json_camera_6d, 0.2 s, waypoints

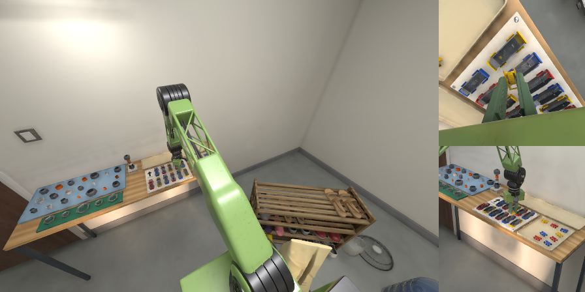R -318 188 1187, 0 79 61, -1 61 -79, 19. Base. Camera 930, 0 -79 -61
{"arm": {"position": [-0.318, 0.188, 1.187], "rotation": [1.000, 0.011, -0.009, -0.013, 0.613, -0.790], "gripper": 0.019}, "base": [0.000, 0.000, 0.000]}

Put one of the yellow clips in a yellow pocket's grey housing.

{"arm": {"position": [-0.360, 0.205, 1.166], "rotation": [0.949, 0.196, -0.246, -0.315, 0.578, -0.753], "gripper": 0.015}, "base": [0.000, 0.000, 0.000]}
